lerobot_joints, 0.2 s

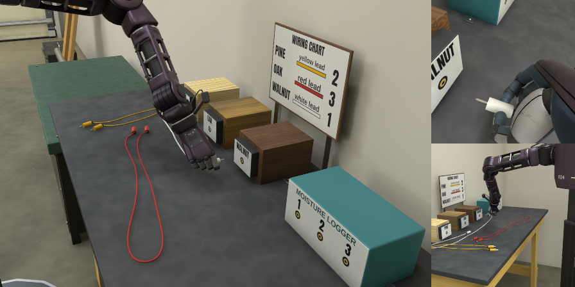R joints 77 55 147 82 -35 -18 -26, 83 -668 45, 35 -30 -89, -87 -45 -19, 2, tips 14 28 90, 16 48 91, 6 38 53, -9 36 47, -18 35 42. Torso joints 776. Base. Camera -826 -738 586, 88 6 -46, 8 -100 2
{"j1.pos": 77.5, "j2.pos": 55.3, "j3.pos": 146.8, "j4.pos": 81.9, "j5.pos": -34.5, "j6.pos": -18.2, "j7.pos": -26.3, "grip.pos": 3, "thumb_x.pos": 13.7, "thumb_y.pos": 27.5, "thumb_z.pos": 89.8, "index_x.pos": 15.8, "index_y.pos": 47.5, "index_z.pos": 90.9, "middle_x.pos": 5.6, "middle_y.pos": 37.5, "middle_z.pos": 53.0, "ring_x.pos": -8.9, "ring_y.pos": 36.2, "ring_z.pos": 46.6, "little_x.pos": -18.5, "little_y.pos": 35.3, "little_z.pos": 42.4, "t1.pos": 776.1, "forward.pos": 0.0, "left.pos": 0.0, "turn_left.pos": 0.0}

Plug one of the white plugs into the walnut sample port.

{"j1.pos": 69.6, "j2.pos": 54.5, "j3.pos": 147.1, "j4.pos": 71.9, "j5.pos": -59.0, "j6.pos": -18.0, "j7.pos": 3.4, "grip.pos": 0, "thumb_x.pos": 15.9, "thumb_y.pos": 43.0, "thumb_z.pos": 81.9, "index_x.pos": 18.4, "index_y.pos": 34.1, "index_z.pos": 82.5, "middle_x.pos": 5.6, "middle_y.pos": 37.0, "middle_z.pos": 53.6, "ring_x.pos": -9.1, "ring_y.pos": 36.4, "ring_z.pos": 46.3, "little_x.pos": -18.1, "little_y.pos": 35.3, "little_z.pos": 42.4, "t1.pos": 775.5, "forward.pos": 0.0, "left.pos": 0.0, "turn_left.pos": 0.0}
